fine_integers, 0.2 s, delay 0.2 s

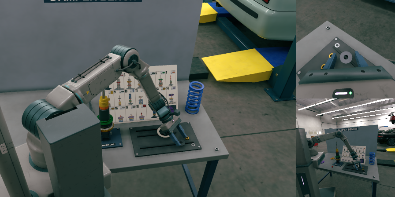R -17 -600 40, -67 -23 -71, -32 95 0, 59. Base. Camera -647 177 1053, 60 -51 -62, -61 -79 6
-1665,-60017,3965,3858,-23271,1570,5858,0,0,0

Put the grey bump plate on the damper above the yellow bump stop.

-1775,-60039,2871,3859,-23270,1589,5858,1,-1,4
